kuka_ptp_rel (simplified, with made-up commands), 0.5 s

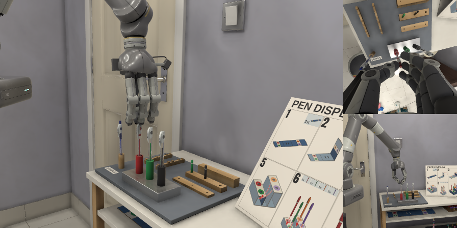R joints -9 25 -24 112 -8 46 39, 567 -128 957, 7 -14 -99, 40 -90 15, 4, tips 0 -13 177, 30 10 177, 0 14 180, -30 9 178. Torso joints 751. Base. Camera 648 -931 1118, 1 98 -19, 100 0 3

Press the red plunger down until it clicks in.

PTP_REL {A1 7.02, A2 0.82, A3 3.59, A4 -5.26, A5 2.79, A6 10.48, A7 -12.23}
GRIP(13.9)
SET_thumb({thumb_x 0.0, thumb_y -5.4, thumb_z 0.3})
SET_index({index_x 0.0, index_y 6.1, index_z 0.5})
SET_middle({middle_x 0.0, middle_y 5.2, middle_z -0.9})
SET_ring({ring_x 0.0, ring_y 8.3, ring_z 0.0})
